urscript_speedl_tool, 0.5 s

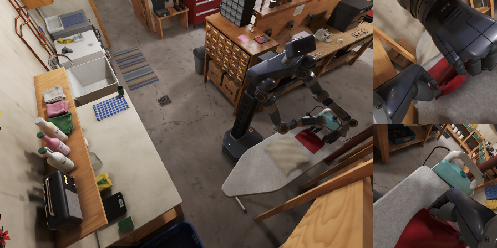R 1028 1401 855, -11 99 -8, 82 14 56, 0, tips 19 46 125, 23 57 127, 8 51 127, -12 47 122, -28 49 110. L 1086 1401 740, -12 99 -7, 89 14 44, 0, tips 16 -38 125, 17 -51 126, 7 -45 63, -10 -43 56, -22 -42 51. Base. Camera 1467, -3 83 56, 100 4 0

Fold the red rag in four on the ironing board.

speedl(in_tool([-0.004, 0.016, -0.009, 0.00, 0.00, 0.00]), a=5) # right
rq_move(255) # right
set_thumb([0.000, 0.000, 0.000]) # right
set_index([0.000, 0.000, 0.000]) # right
set_middle([0.000, 0.000, 0.000]) # right
set_ring([0.000, 0.000, 0.000]) # right
set_little([0.000, 0.000, 0.000]) # right
speedl(in_tool([0.002, 0.045, -0.009, 0.01, -0.01, -0.12]), a=5) # left
rq_move(255) # left
set_thumb([0.000, 0.000, 0.000]) # left
set_index([0.000, 0.000, 0.000]) # left
set_middle([0.000, 0.000, 0.000]) # left
set_ring([0.000, 0.000, 0.000]) # left
set_little([0.000, 0.000, 0.000]) # left
set_base([0.000, 0.000, 0.000])
